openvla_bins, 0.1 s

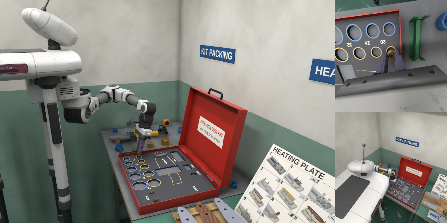R -149 198 1369, -23 96 18, -48 -27 84, 19. Base. Camera 676, 1 -95 -30

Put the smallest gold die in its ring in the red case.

128 128 128 128 128 128 0 128 128 128
